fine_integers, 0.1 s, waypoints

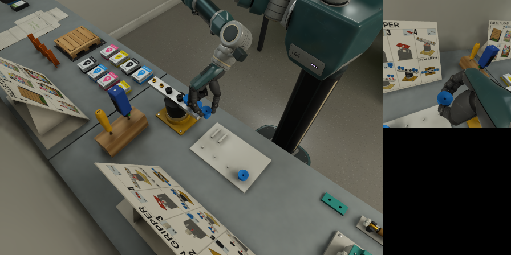R 472 -29 207, 20 42 -88, 90 -43 -1, 21, tips 15 28 124, 23 63 125, 6 64 124, -10 43 56, -22 42 51. Base. Camera 731 334 765, -28 -50 -82, -83 56 -6
47164,-2912,20687,-23844,-15021,-5886,2098,1525,2769,12360,2320,6337,12499,622,6398,12407,-995,4316,5577,-2210,4205,5067,0,0,0

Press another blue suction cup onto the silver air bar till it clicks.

47563,-11169,21853,-24822,-13666,-6149,688,1788,5476,11324,2123,4861,12000,547,5157,11905,-1006,4338,5568,-2182,4204,5058,8,12,8
